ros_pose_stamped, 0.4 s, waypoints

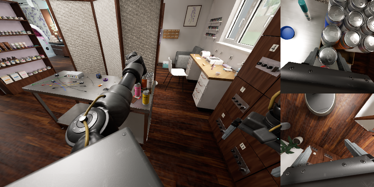R 457 15 253, 0 0 -100, 0 100 0, 110. L 523 827 127, 31 31 -90, 71 -70 0, 58. Camera 96 76 572, 42 70 -58, 86 -52 0
right_pose: {position: {x: 0.4569, y: 0.0152, z: 0.2532}, orientation: {x: 0.000, y: -1.000, z: 0.001, w: 0.000}}
right_gripper: {position: 0.1100}
left_pose: {position: {x: 0.5233, y: 0.8268, z: 0.1266}, orientation: {x: -0.899, y: -0.375, z: -0.207, w: 0.087}}
left_gripper: {position: 0.0576}

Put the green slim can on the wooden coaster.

right_pose: {position: {x: 0.4569, y: 0.0153, z: 0.2532}, orientation: {x: 0.000, y: -1.000, z: 0.000, w: 0.000}}
left_pose: {position: {x: 0.5200, y: 0.8272, z: 0.1734}, orientation: {x: -0.899, y: -0.375, z: -0.207, w: 0.086}}
left_gripper: {position: 0.0467}
